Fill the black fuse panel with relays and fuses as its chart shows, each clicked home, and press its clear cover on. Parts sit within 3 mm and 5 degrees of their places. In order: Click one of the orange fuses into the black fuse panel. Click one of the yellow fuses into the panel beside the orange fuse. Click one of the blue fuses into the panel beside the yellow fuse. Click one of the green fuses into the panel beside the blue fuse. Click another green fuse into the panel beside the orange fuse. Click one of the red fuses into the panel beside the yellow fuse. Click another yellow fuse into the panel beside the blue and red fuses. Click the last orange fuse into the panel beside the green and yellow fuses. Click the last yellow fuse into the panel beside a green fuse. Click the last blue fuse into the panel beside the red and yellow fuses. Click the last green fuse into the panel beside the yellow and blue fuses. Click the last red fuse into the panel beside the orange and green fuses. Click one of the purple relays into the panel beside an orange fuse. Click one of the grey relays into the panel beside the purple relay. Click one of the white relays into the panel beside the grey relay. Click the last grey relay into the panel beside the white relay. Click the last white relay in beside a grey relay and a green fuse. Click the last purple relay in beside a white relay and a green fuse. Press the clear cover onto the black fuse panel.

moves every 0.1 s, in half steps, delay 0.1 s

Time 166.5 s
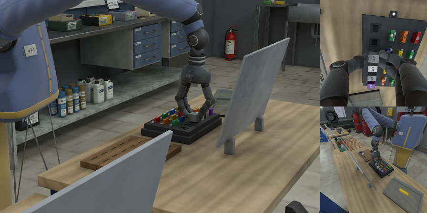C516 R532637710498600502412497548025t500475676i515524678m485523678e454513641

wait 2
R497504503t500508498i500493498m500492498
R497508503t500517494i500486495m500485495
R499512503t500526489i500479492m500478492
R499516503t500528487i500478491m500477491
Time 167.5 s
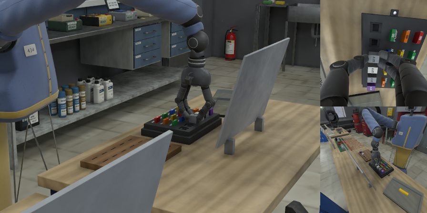C516 R532639710498600502412497548023t500477675i515522677m485522678e455515641

R499502503
R497494503
hold
hold
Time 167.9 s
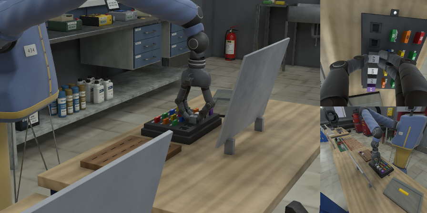C516 R532640710498600502412497548023t500477675i515522677m485522678e455515641

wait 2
Rt500514495i500489496m500488496
R499496503t500501500i500499500m500499500
Rt500499500i500501500m500501500
Rt500498500i500503500m500503500
Rt500498500
hold
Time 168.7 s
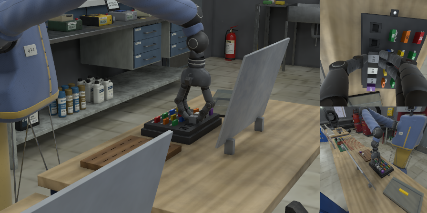C516 R532639710498600502412497548029t500474676i515525677m485525678e455515641

Rm500501500
Rt500499500i500501500m500503500
Rt500498500i500502500
R501496502i500502501
R500486500
R497472499
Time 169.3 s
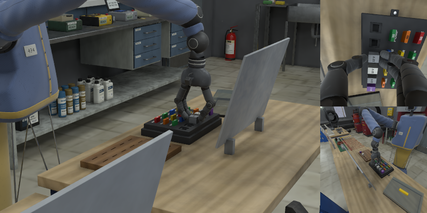C516 R532639710498600502412497548034t500471676i515527678m485528678e455515641

R484466478e478480484
R465470444e459480456
R450480415e445490432
R443490401e435500420
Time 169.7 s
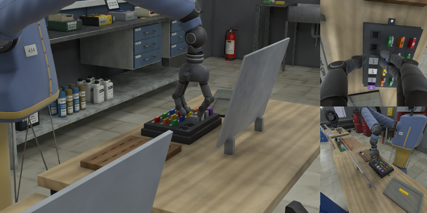C516 R528634704498600502413498548035t500471676i515528678m485528678e449511636

R441498395e431504421
R441500393498502501500e428504424
R441496395e424504427
R439496395496502499500e421508429
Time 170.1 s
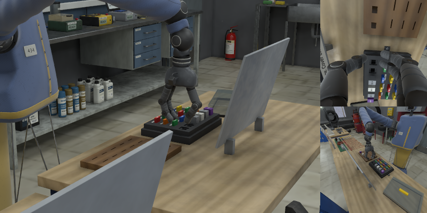C516 R516633681499600502413498549035t500471676i515528678m485528678e433510618

R439496394e421508435
R439498394e417510438
R439498395e416514441
R441500393498502501500e417520444
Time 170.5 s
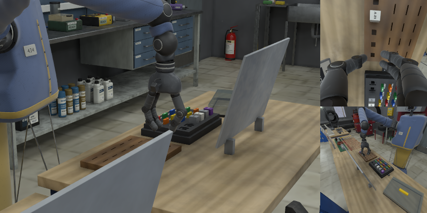C516 R503633657500600501413499549035t500471676i515528678m485528678e414511603

R448512408e430524453
R460532435
R478540463
R492536488
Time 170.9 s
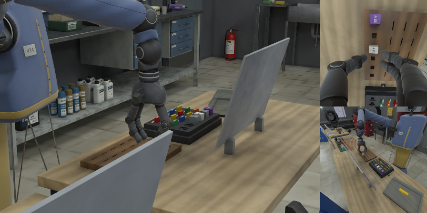C516 R492637637500600501413499550035t500471676i515528678m485528678e398516592

R498526501
R499514503
R499506503
R499504503
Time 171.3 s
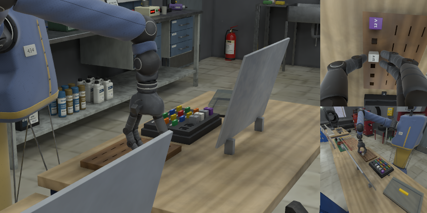C516 R491643635499600500413499550035t500471676i515528678m485528678e399520591

hold
hold
hold
hold
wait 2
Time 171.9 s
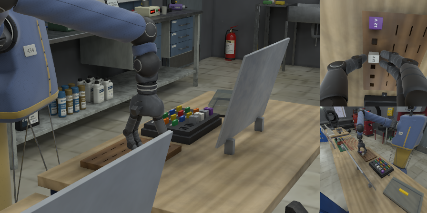C516 R491644635499600500413499550035t500471676i515528678m485528678e399520591

Rt500504500i500494500m500495500
hold
Rt500504500i500494500m500495500
Rt500501501i500498500m500495500
Rt500501499i500498499m500499499
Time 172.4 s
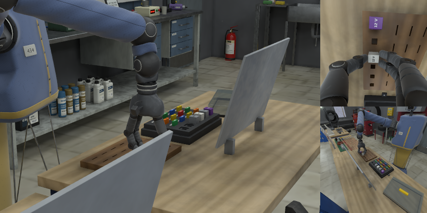C516 R491644635499600500413499550027t500474677i515523679m485524678e399520591

Rt500504499i500496499m500497499
Rt500506497i500495498m500496498
Rt500506498
R499490503
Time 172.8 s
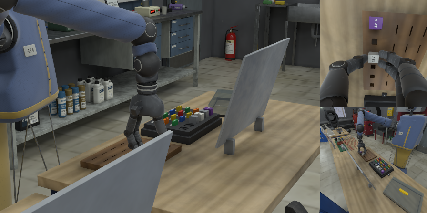C516 R491644635499600500413499550026t500475676i515522678m485523678e399520591

R499476503
R499452504m500496499e494478506
R501428510e491466511
R515424533e509464520
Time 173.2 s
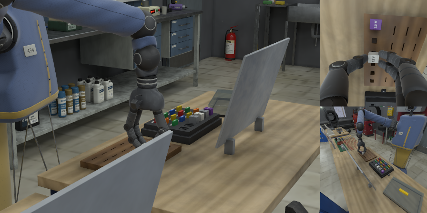C516 R491637635499600500413499550026t500475676i515522678m485523678e398518591

R534442567e545468536
R549468594e574474548
R554488605e584484553
R554496604e585492555
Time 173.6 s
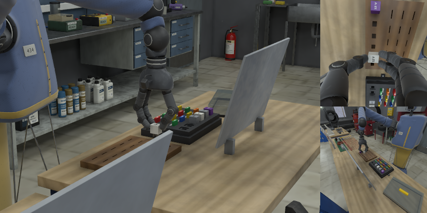C516 R499627650499600500414499550026t500475676i515522678m485523678e406510599

R552496603501500502500e583496557
R552494605e582498560
R552496605e579500563
R554498604e576500566
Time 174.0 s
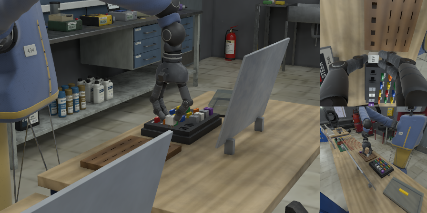C516 R511627672498600499414498550026t500475676i515522678m485523678e424507613

R555498606e574504569
R548500598e567508565
R541508583e557512555
R530514560
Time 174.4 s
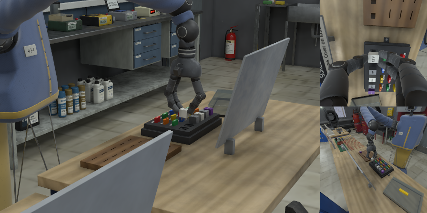C516 R523628694498600499414498550026t500475676i515522678m485523678e441506629

R518520536
R507518517
R501514508
R497510505
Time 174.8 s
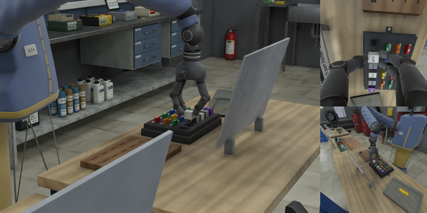C516 R527632701498600500414498550026t500475676i515522678m485523678e448509635

R499506503
hold
R499500503
hold
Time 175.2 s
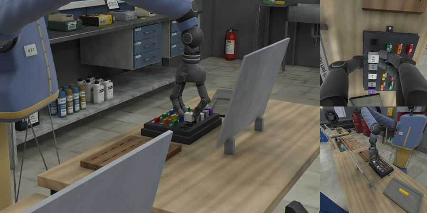C516 R527634701498600500413499550026t500475676i515522678m485523678e449510635

hold
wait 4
R499500503
R499504504498502501500
R497506505
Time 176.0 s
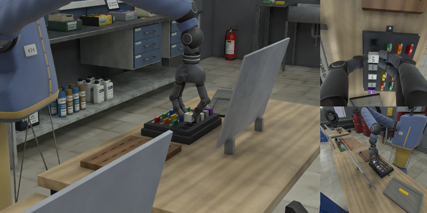C516 R527635701498600500414499550026t500475676i515522678m485523678e449511635

R499506504
R499504503
R499504503
hold
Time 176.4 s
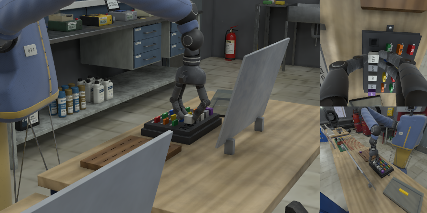C516 R527636701498600499414499551026t500475676i515522678m485523678e450512635

R499502503
hold
hold
hold
R496502501t500513496i500490497m500491497
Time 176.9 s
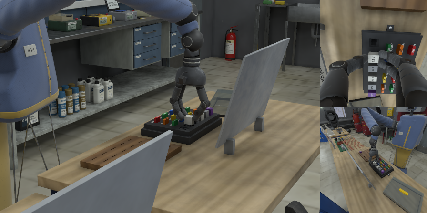C516 R527637701498600499414499551026t500475676i515522678m485523678e450512635

R496506501t500522491i500483494m500483494
R499512503t500528487i500477491m500478492
R499516503
R499516503t500527488m500478492
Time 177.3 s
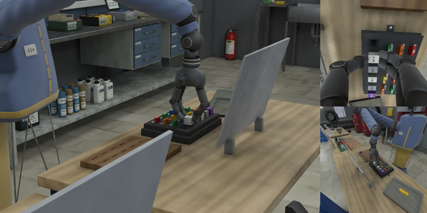C516 R527638701498600499414499551023t500477675i515522678m485522677e450513635

R499516503t500526489
hold
R498510501
R496500501
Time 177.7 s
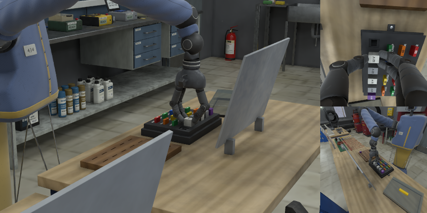C516 R527640701498600499414499551023t500477675i515522677m485522677e451514635

R497494503
hold
R499494503
hold
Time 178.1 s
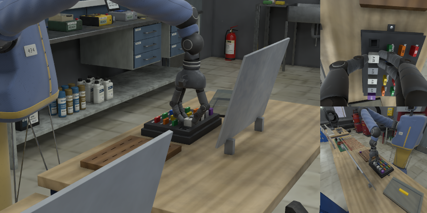C516 R527640701498600499414498551023t500477675i515522678m485522677e451514635

hold
Rt500514495i500488496m500489496
Rt500501500i500499500m500499500
Rt500499500i500501500m500501500
Rt500498500i500503500m500502500
Rt500498499m500502499
hold
Rm500501500
